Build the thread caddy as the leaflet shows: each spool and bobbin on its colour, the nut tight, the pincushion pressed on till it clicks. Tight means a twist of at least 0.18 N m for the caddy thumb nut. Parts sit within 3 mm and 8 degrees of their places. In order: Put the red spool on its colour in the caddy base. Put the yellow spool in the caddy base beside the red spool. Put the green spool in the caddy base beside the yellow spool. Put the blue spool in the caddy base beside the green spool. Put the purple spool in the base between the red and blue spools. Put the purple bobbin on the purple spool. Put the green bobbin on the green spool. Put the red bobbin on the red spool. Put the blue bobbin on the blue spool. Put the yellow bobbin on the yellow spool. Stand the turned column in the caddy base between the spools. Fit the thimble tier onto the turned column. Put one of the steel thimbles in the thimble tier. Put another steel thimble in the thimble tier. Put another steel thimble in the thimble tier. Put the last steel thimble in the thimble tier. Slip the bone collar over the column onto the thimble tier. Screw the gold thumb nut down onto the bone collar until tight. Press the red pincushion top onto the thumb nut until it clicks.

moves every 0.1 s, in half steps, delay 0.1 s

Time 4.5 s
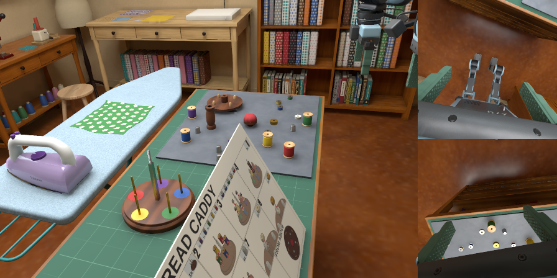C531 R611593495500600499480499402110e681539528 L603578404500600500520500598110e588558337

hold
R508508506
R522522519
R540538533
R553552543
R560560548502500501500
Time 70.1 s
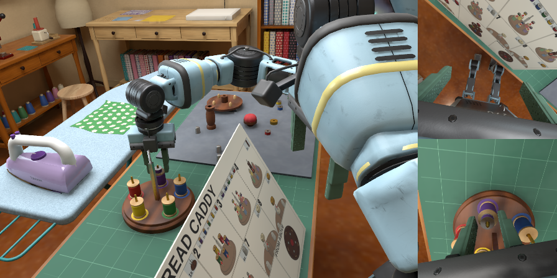C531 R459632429500600500600500501034e521579475 L535578349500600500483500599110e546557281

hold
hold
hold
R502482501501500498500
R507466505
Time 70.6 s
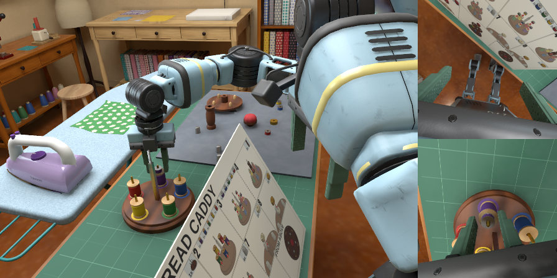C531 R459631429500600500600500501034e521578475 L535578349500600500483500599110e546557281

R519460521
R535462544502502501504
R552472565
R564482578e558504578
R570492583e569516583
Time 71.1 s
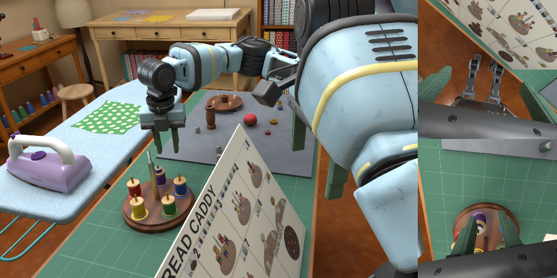C531 R469622442500600501600500500034e531575488 L535578349500600500483500599110e546557281

R570498585e570516574
R570500585501502498500e576522571
R572504584
R570506583
R570506583
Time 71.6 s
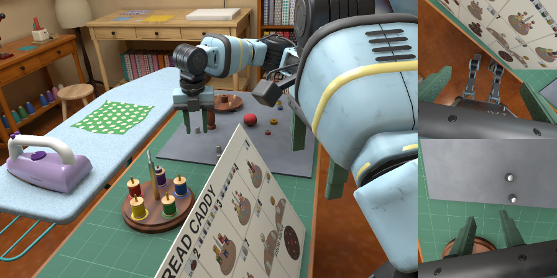C531 R488622465500600500600500499038e551581507 L535578349500600500483500599110e546557281

R570508583
R570510583
R573510582
R575512579501498498500
R575514579
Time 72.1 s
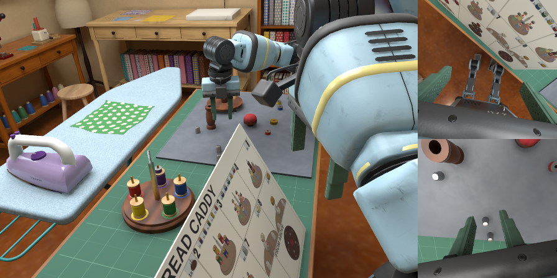C531 R508625488500600500600500500038e576592518 L535578349500600500483500599110e546557281

R573514578e588540513
R567510571e576530505
R562510567e572526501
R562512567500498500500e573520497
R567514571e581506494
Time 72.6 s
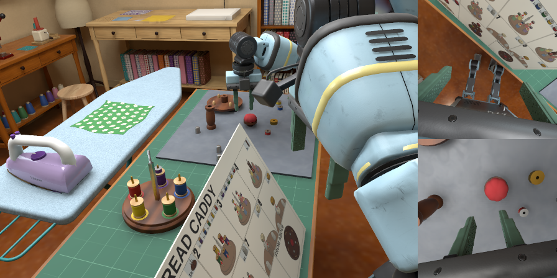C531 R526628508500600500600500501038e597600519 L535578349500600500483500599110e546557281

R571512577e583498491
R573512578e578498486
R575512579e570492485
R575512579e565494483
R575512579
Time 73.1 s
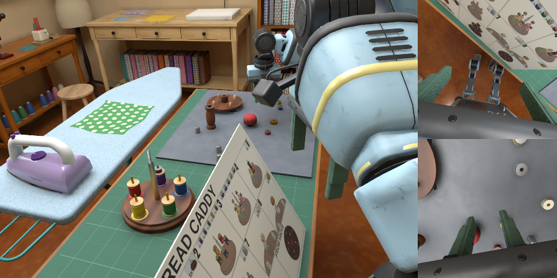C531 R546632530500600500600500501038e618599516 L535578349500600500483500599110e546557281

R572514580
R573516578
R573516578
R573518578
R570520574
